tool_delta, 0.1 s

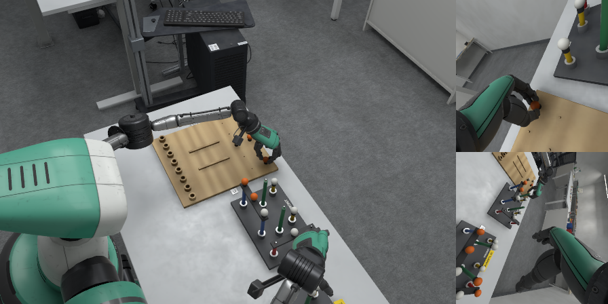R 204 883 396, 54 84 -4, -15 13 98, 96, tips 15 -12 123, 21 106 124, 4 106 125, -13 107 122, -28 104 102. L 140 1183 930, 1 100 0, -97 1 24, 14, tips 14 -30 124, 24 -58 126, 6 -59 125, -10 -40 63, -21 -39 56. Base. Camera 1211, 0 78 63, 100 -1 0

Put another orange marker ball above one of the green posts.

R500500500 L500500484500500500486t501490497i499506498m500502499r500500498l501499498 B500500500
